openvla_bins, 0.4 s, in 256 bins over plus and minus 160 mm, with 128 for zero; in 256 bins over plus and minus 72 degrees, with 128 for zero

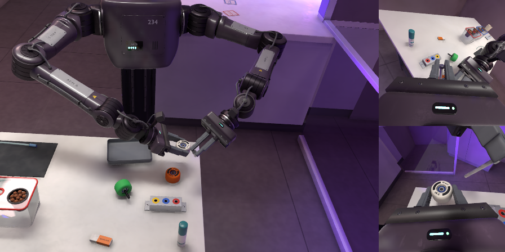R -22 72 1175, 81 32 49, 19 64 -74, 51. L 21 75 1060, -73 66 -16, -68 -70 23, 12. Camera 901, 9 -77 -63

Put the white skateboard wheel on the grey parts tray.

124 134 107 131 114 112 95 114 75 138 75 124 144 0
